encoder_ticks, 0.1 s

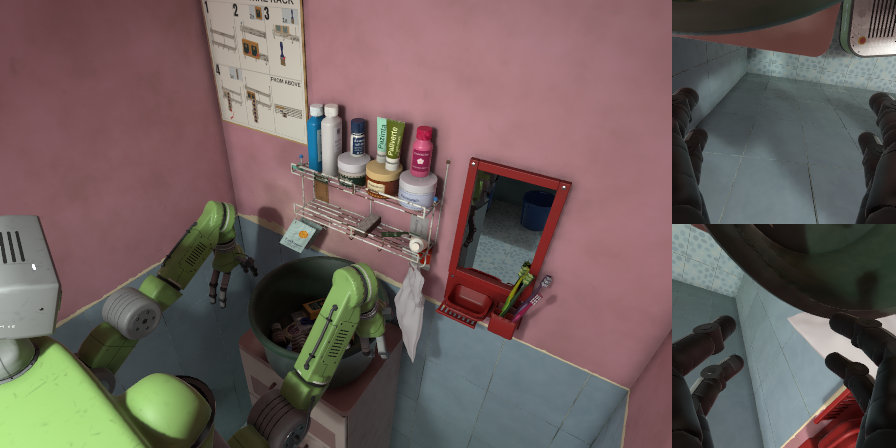R joints 19 2 84 54 75 -165 40, 550 -361 1253, 35 -13 -93, 91 30 30, 72, tips 18 -44 147, 18 43 147, -18 43 147, -18 -43 147. L joints -10 26 80 10 115 155 119, 595 108 1202, 1 -1 -100, -100 8 -2, 126, tips 18 74 147, 18 -74 147, -18 -74 147, -18 74 147. Torso joints 833. Base. Camera -98 -542 2055, 75 34 -57, 41 -91 -1
2262,2076,3000,2665,2899,166,2503,72,18,-44,147,18,43,147,-18,43,147,-18,-43,147,1939,2348,2962,2159,3354,3809,3405,126,18,74,147,18,-74,147,-18,-74,147,-18,74,147,833,0,0,2048

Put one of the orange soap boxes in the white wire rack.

2232,2128,3014,2582,2898,160,2255,72,18,-44,147,18,44,147,-18,44,147,-18,-44,147,1940,2348,2963,2159,3354,3810,3405,126,18,74,147,18,-74,147,-18,-74,147,-18,74,147,833,0,0,2048
